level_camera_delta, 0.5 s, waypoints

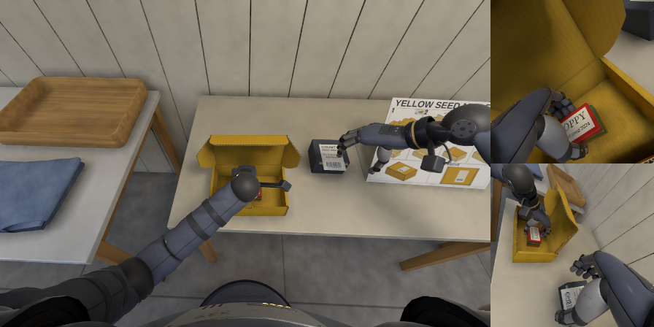R 293 461 331, -4 100 3, -78 -5 62, 71, tips 15 3 125, 21 89 125, 4 90 126, -12 90 122, -27 92 108. L 14 647 352, 0 100 0, -1 0 -100, 59, tips 15 -8 125, 21 -82 125, 4 -82 126, -12 -82 121, -27 -77 109. Base. Head 0 55. Camera 698, 0 82 57, 100 0 0

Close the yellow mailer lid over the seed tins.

R500500500500500500501t500499500i500500500m500500500r500500500 L500500500500500500513t500505500i500493500m500492500r500492500l500486499 B500500500
